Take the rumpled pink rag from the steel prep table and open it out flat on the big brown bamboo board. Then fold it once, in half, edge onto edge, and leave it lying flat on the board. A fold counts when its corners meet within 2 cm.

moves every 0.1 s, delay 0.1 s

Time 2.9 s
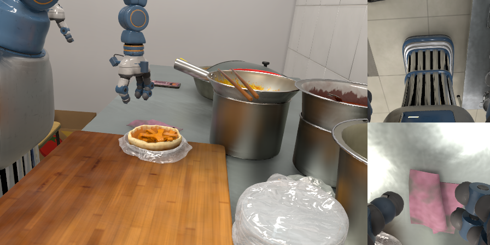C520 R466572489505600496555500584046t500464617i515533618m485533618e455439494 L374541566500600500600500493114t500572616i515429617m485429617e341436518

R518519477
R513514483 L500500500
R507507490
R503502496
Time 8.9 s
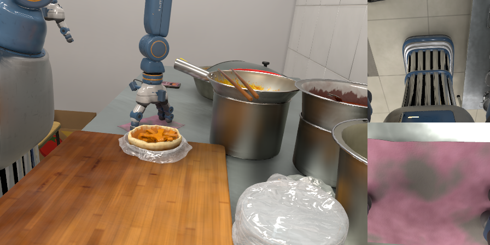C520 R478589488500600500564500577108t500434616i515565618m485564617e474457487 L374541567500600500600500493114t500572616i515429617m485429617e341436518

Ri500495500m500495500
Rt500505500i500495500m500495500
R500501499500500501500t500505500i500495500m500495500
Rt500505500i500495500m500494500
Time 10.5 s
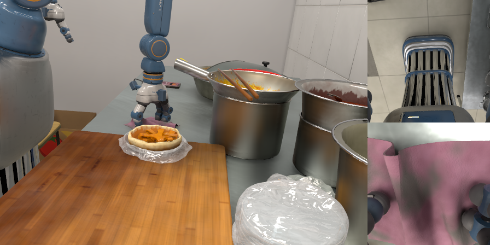C520 R478588487500600500564500577070t500452616i515546617m485545617e474457486 L374541567500600500600500493114t500572616i515429617m485429617e341436518

Rt500505500i500495500m500495500
Rt500505500i500495500m500495500
Rt500505500i500495500m500495500
Rt500505500i500495500m500495500
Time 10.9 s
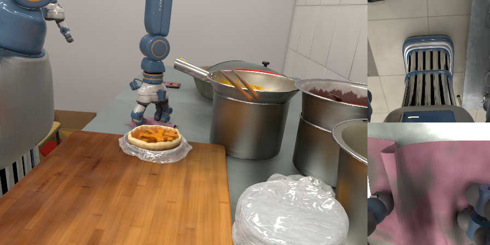C520 R478588487500600500564500577062t500456616i515542617m485540617e474457486 L374541567500600500600500493114t500572616i515429617m485429617e341436518

Rt500505500i500495500m500495500
Rt500505500i500495500m500495500
Rt500505500i500495500m500496500
Rt500505500i500496500m500496500
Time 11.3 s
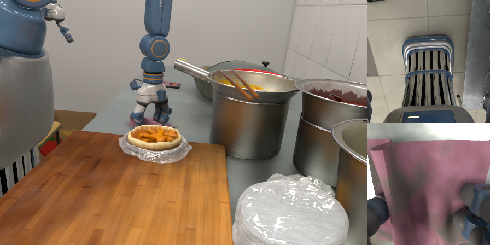C520 R478588487500600500564500577053t500460616i515537617m485535617e474457486 L374541567500600500600500493114t500572616i515429617m485429617e341436518

Ri500496500m500496500
Rt500504500i500496500m500496500
Rt500504500i500496500m500496500
Rt500504500i500496500m500496500
Rt500504500i500496500m500496500
Rt500504500i500496500m500496500
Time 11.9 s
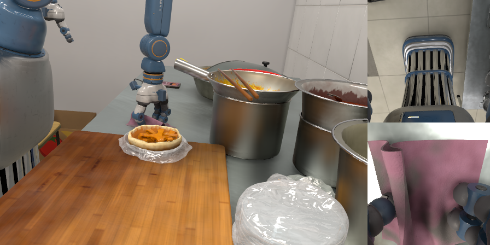C520 R478588487499600500564501577042t500465615i515531617m485530617e474457486 L374541567500600500600500493114t500572616i515429617m485429617e341436518

Rt500504500i500496500m500496500
Rt500504501i500496501m500496501
Ri500496501m500496501
Rt500504500i500496500m500496500
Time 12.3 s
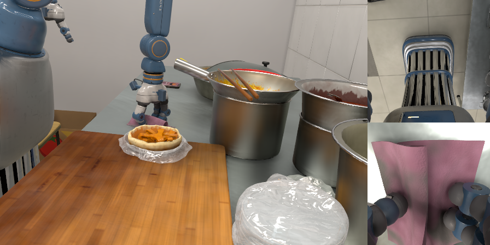C520 R478588487499600500564501577034t500469615i515527617m485525617e474457486 L374541567500600500600500493114t500572616i515429617m485429617e341436518

Rt500504500i500495500m500495500
Rt500505500i500495500m500495500
Ri500495500m500495500
Rt500504501i500495500m500495500
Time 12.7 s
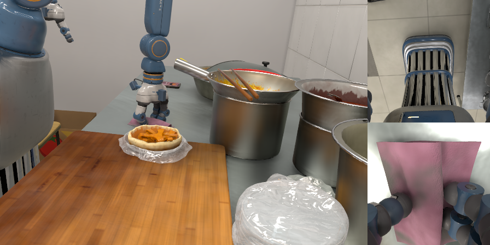C520 R478588487500600500564501577025t500474615i515522617m485521617e474457486 L374541567500600500600500493114t500572616i515429617m485429617e341436518

Rt500504501i500495500m500495500
Rt500504501i500495500m500495500
Rt500504500i500495500m500494502
Rt500504500i500494502m500494502
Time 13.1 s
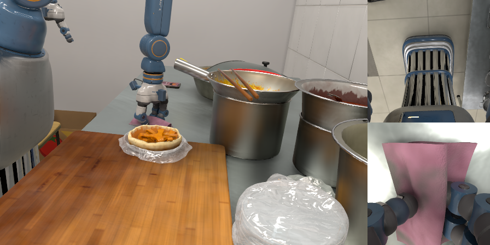C520 R478588487500600500564501577015t500479616i515517617m485515618e474457486 L374541566500600500600500493114t500572616i515429617m485429617e341436518

Rt500504500i500494502m500493501
Rt500504500i500493501
Rt500505500i500495500m500497500
Rt500505500i500497500
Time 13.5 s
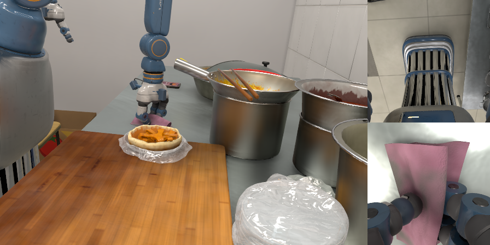C520 R479588488500600500564499577003t500483616i515509619m485508619e474457486 L374541567500600500600500493114t500572616i515429617m485429617e341436518

Rt500505500
Rt500505500
Rm500504502
Rt500502499i500503501m500503501
